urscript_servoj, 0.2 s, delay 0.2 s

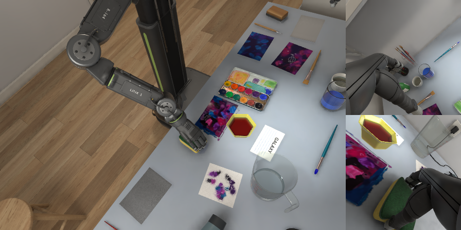R joints -13 78 -29 102 24 -24 60, 396 -444 771, 0 0 -100, 100 -7 0, 73, tips 13 -8 103, 17 79 105, 3 76 105, -11 74 102, -23 72 92. L joints 107 15 -94 90 71 -81 78, 564 -27 1133, 0 0 -100, -100 0 0, 81, tips 13 10 103, 18 -89 104, 3 -90 105, -11 -90 102, -24 -88 86. Torso joints 755. Camera 662 -738 1596, -41 34 -84, 80 58 -15
servoj([-0.2214, 1.3624, -0.5120, 1.7718, 0.4252, -0.4140, 1.0424]) # right
rq_move(23) # right
set_thumb([0.013, -0.008, 0.103]) # right
set_index([0.017, 0.079, 0.105]) # right
set_middle([0.003, 0.076, 0.105]) # right
set_ring([-0.011, 0.074, 0.102]) # right
set_little([-0.023, 0.072, 0.092]) # right
servoj([1.8713, 0.2588, -1.6485, 1.5749, 1.2322, -1.4124, 1.3559]) # left
rq_move(0) # left
set_thumb([0.013, 0.010, 0.103]) # left
set_index([0.018, -0.089, 0.104]) # left
set_middle([0.003, -0.090, 0.105]) # left
set_ring([-0.011, -0.090, 0.102]) # left
set_little([-0.024, -0.088, 0.086]) # left
set_torso([0.755])

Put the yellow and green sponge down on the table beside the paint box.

servoj([-0.2465, 1.5025, -0.5004, 1.8612, 0.4796, -0.3919, 1.0785]) # right
rq_move(72) # right
set_thumb([0.013, -0.001, 0.105]) # right
set_index([0.017, 0.076, 0.105]) # right
set_middle([0.003, 0.074, 0.105]) # right
set_ring([-0.011, 0.071, 0.102]) # right
servoj([1.8715, 0.2600, -1.6484, 1.5761, 1.2322, -1.4124, 1.3560]) # left
